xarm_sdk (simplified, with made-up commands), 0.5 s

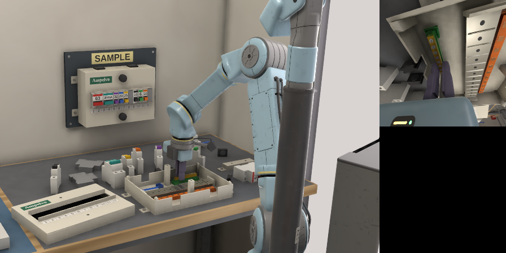R 484 -131 29, 2 0 -100, -96 28 -2, 7. Base. Camera -511 980 621, 63 -72 -28, -75 -66 4
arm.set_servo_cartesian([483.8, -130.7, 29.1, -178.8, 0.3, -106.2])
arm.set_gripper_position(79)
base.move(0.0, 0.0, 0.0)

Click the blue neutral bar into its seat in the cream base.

arm.set_servo_cartesian([481.8, -131.2, 30.5, -178.8, 0.3, -106.2])
arm.set_gripper_position(256)
